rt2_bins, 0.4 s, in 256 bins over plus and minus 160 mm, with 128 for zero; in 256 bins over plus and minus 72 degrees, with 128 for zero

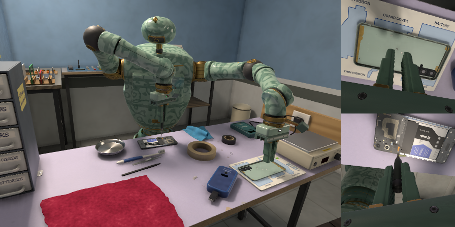R 462 12 96, 1 -1 -100, 68 -74 1, 11. L 704 367 53, 11 3 -99, 40 -92 2, 12. Base. Camera 1282 -34 419, -94 9 -34, 8 100 5

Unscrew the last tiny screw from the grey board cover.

0 128 128 130 128 128 128 255 128 128 128 128 128 128 227 128 128 128
